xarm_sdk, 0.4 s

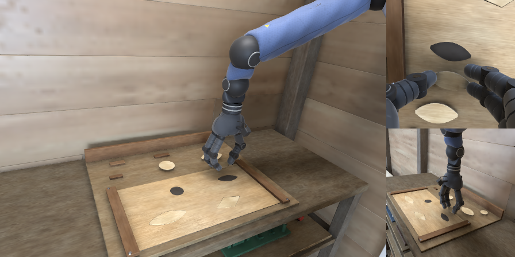R 674 -95 62, 1 0 -100, 2 100 0, 42, tips 0 -32 176, 15 28 177, -15 36 178. Camera 125 403 499, 76 -51 -41, -52 -85 9
arm.set_servo_cartesian([673.9, -95.2, 61.8, -179.7, 0.4, 178.9])
arm.set_gripper_position(233)
arm.move_thumb(0.0, -32.2, 176.2)
arm.move_index(15.2, 28.4, 176.8)
arm.move_middle(-15.2, 35.7, 178.4)

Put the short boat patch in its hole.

arm.set_servo_cartesian([634.9, -93.2, 46.2, -179.7, 0.4, 178.8])
arm.set_gripper_position(156)
arm.move_thumb(0.0, -29.7, 176.2)
arm.move_index(15.2, 31.1, 177.7)
arm.move_middle(-15.2, 30.2, 177.5)
